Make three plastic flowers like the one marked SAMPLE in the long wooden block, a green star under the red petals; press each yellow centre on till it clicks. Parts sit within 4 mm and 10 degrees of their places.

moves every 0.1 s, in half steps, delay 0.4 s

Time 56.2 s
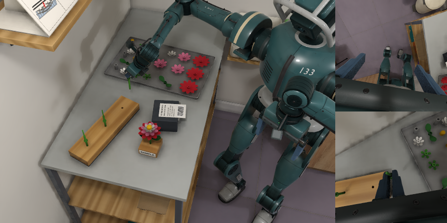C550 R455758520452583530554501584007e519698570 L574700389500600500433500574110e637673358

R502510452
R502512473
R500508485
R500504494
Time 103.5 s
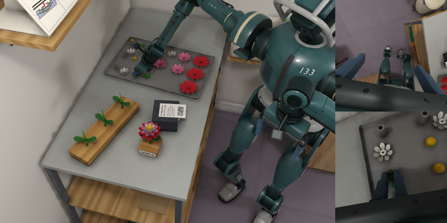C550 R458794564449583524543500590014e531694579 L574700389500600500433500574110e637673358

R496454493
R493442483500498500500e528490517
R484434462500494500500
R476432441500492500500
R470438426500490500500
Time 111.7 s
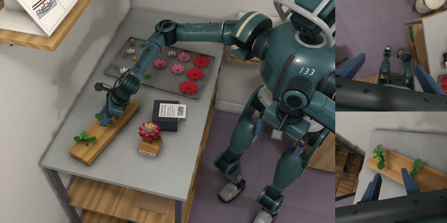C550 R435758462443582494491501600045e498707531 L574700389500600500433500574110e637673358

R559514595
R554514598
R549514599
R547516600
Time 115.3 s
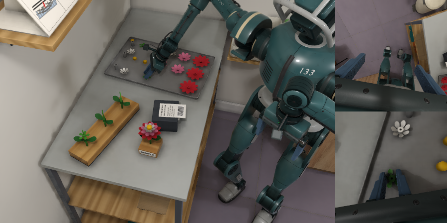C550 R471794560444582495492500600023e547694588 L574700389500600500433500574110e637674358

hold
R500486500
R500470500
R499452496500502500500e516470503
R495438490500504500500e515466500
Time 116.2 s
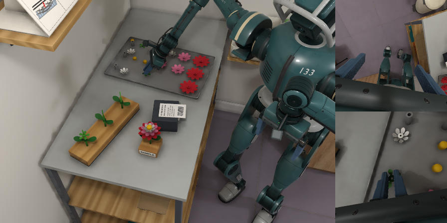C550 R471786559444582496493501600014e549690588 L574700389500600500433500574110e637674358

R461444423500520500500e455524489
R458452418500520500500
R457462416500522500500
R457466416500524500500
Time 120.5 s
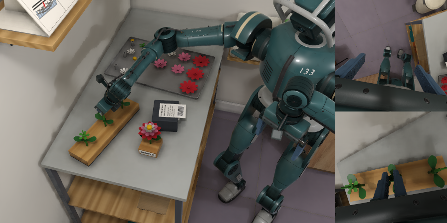C550 R430761477452583530554501584012e498711523 L574700389500600500433500574110e637674358

hold
R500504500
R502508501
R502510501
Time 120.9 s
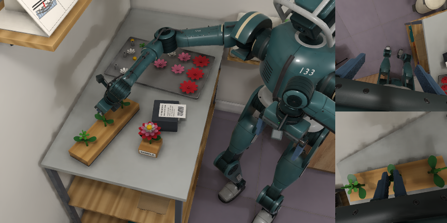C550 R430761477452583530554501584012e498711523 L574700389500600500433500574110e637674358

R500514500501500498500
R500518500
R500518500
R502516501
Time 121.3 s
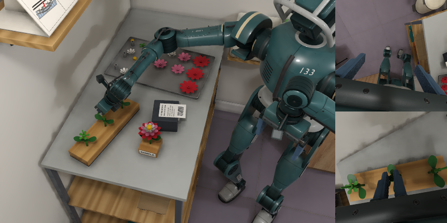C550 R430761476452582530554501584012e498711523 L574700389499600500433500574110e637674358

R502516501
R502516501
R500518500
R500518500
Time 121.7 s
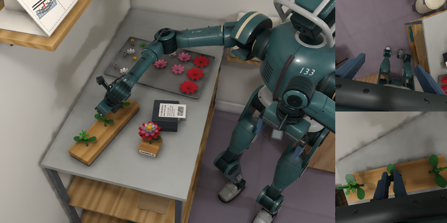C550 R430763476452583530554501584012e498712523 L574700389500600500433500574110e637674358

R502516501
R502516501
R500516500
hold
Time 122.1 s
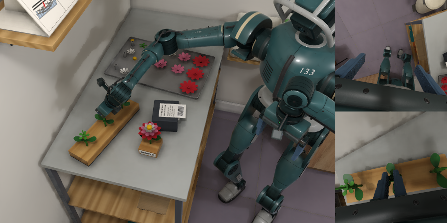C550 R430765476452583530554501584012e498713523 L574700389500600500433500574110e637674358

hold
R502506501
hold
hold
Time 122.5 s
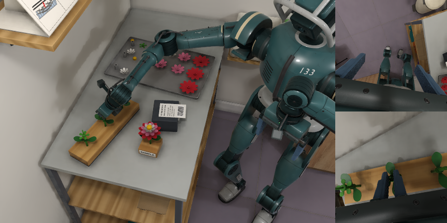C550 R430767476452583530554501584012e498714523 L574700389500600500433500574110e637674358

R500502500
R500500500500500500514
R500498500500500500509
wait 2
R500498500
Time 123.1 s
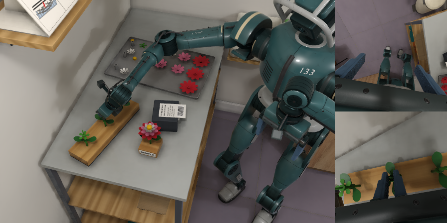C550 R430768476452583530554501584012e498714523 L574700389500600500433500574110e637674358

R500486500
R502470501
R503446505
R504432516500500500523
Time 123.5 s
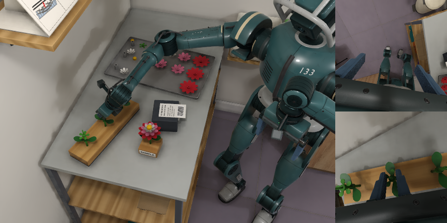C550 R430767477452583530554501584021e498714523 L574700389500600500433500574110e637674358

R511442547500502500500
R520460579500504500500
R524478601501506498500
R525486604501506498500
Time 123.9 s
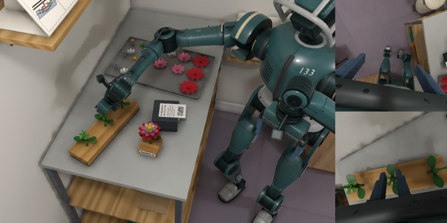C550 R430759477452583530554501584022e498711524 L574700389500600500433500574110e637674358

R523492603500506500500
R525494604500508500500
R527498604501508498500
R525498604501508498500
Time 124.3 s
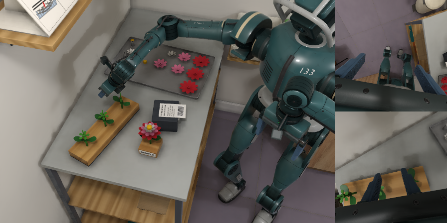C550 R435751495453583531556501583044e501707539 L574700389500600500433500574110e637674358

R525500604500508500500
R525502604500510500500
R525504604500510500500
R525506604501510498500
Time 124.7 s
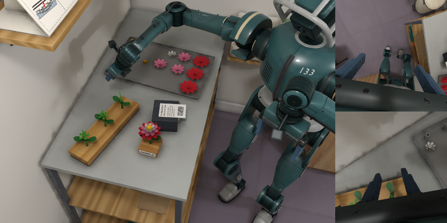C550 R440750520455583534561501579044e511702561 L574700389500600500433500574110e637674358

R527508604501510498500
R526510606500510500500e559478545
R525512604500510500500
R525514602500510500500
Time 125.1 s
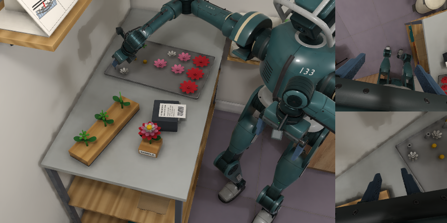C550 R445750539457582537566501575044e520698571 L574700389500600500433500574110e637674358

R525516604500510500500
R525518604500510500500
R525522602500510500500e542488519
R526524600500510500500
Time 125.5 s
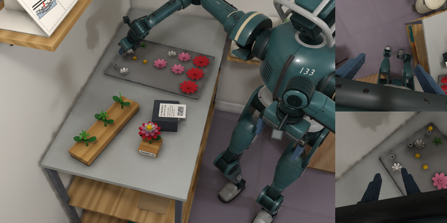C550 R450753561460583540571501570044e532692580 L574700389500600500433500574110e637674358

R524528599500508500500
R524532599500508500500
R525536597500508500500
R524542593500506500500e511508505
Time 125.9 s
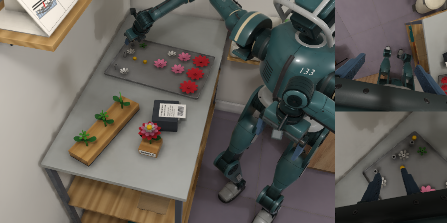C550 R455757583463583542576501565044e542688585 L574700389500600500433500574110e637673358

R522552586500506500500
R519560581502506501500
R516564565502504501500
R513564546
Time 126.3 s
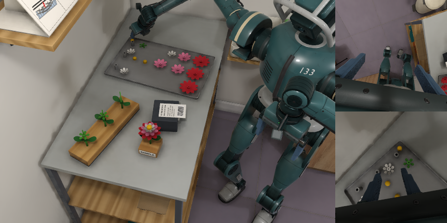C550 R461765605466583544580501560044e547687587 L574700389500600500433500574110e637673358

R507554525500502500500
R504542514
R502528507
R501518502
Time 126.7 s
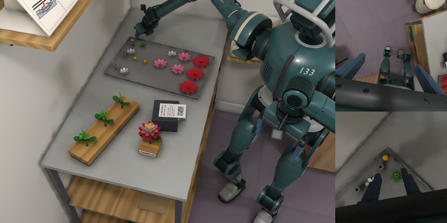C550 R464778620467583546582501558044e545690587 L574700389500600500433500574110e637674358

hold
hold
R500500500
hold
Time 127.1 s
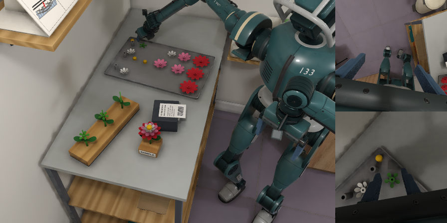C550 R465786623467583546582501557044e540693585 L574700389500600500433500574110e637674358

R500502500500500500478
R499514498
R497528495
R497532497
R499528498
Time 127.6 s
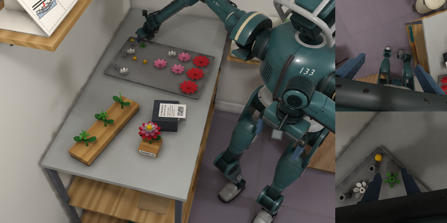C550 R465787623467583546582501557039e539693584 L574700389500600500433500574110e637674358

R501518498
R500508500
hold
hold
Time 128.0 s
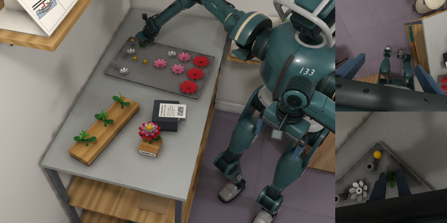C550 R464793623467583546582501557022e536695583 L574700389500600500433500574110e637674358

hold
R500500500500500500478
hold
hold
hold
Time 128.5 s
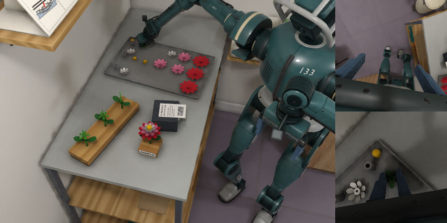C550 R464794622467583546582501557022e534696582 L574700389500600500433500574110e637674358

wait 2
R500488500
R501472498e525492514
R500456492e536488519
R497442482500498500500
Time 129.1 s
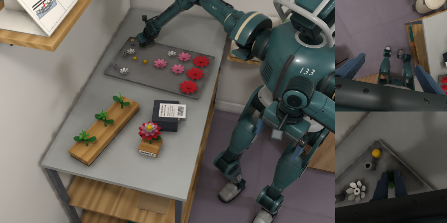C550 R464794622468583546582501557014e534696582 L574700389500600500433500574110e637674358

R493434460500496500500
R491430439500494500500
R488436423500492500500
R484444414500492500500e519490506
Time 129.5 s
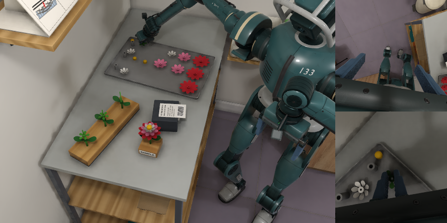C550 R464789622467583546582501557014e539694584 L574700389500600500433500574110e637674358

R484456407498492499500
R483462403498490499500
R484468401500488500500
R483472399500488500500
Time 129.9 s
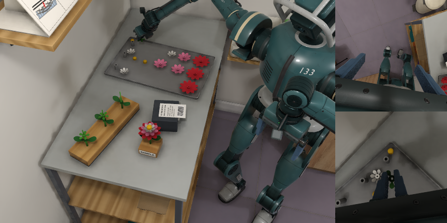C550 R462773608465582545579500561014e547689587 L574700389500600500433500574110e637674358

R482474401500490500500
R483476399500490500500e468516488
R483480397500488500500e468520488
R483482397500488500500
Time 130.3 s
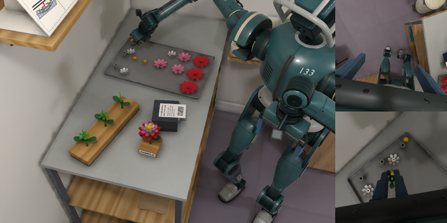C550 R460765590462582542575501566015e546688587 L574700389500600500433500574110e637674358

R483484399501488498500
R483486397499488498500
R483488397498488499500
R483490397500490500500
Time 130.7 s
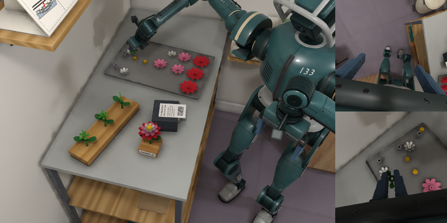C550 R456760568458582539569501572014e540690584 L574700389500600500433500574110e637673358

R483492397500490500500
R481494396500490500500
R483496397499490502500
R485498399499492502500
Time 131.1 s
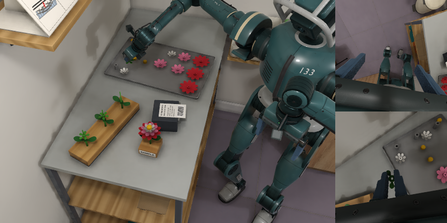C550 R453756546456583535563501578014e530694579 L574700389500600500433500574110e637674358

R484500407500494500500
R487502419500496500500
R489506438
R493506454
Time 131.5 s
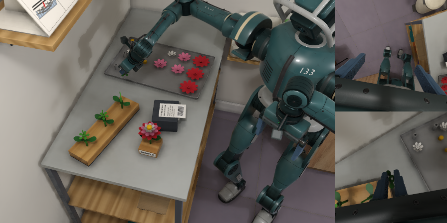C550 R449755524453583531557501582014e517699568 L574700389500600500433500574110e637673358

R496506472
R498508487e491496487
R499506496e497496495
Re499498498
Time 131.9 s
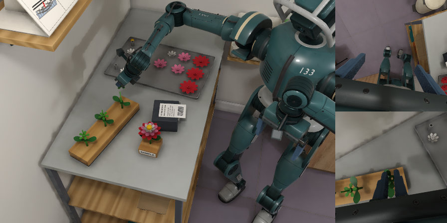C550 R447755506453583530554501584014e509704556 L574700389500600500433500574110e637673358

hold
hold
R500500500
R498502499
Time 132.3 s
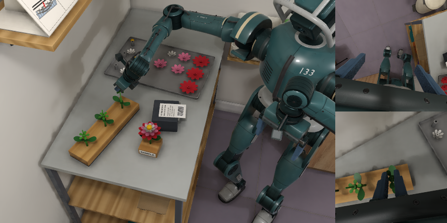C550 R446756502452583530554501584014e507704553 L574700389500600500433500574110e637673358

R498504499
R498506499
R498508499
R500510500
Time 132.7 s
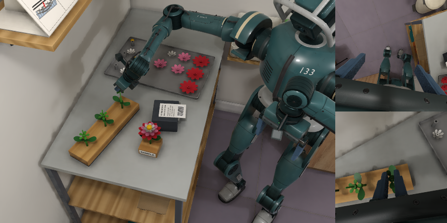C550 R446757502452583530554501584014e507704553 L574700389500600500433500574110e637673358

R501510498
R501510498
R500510500
R499512502
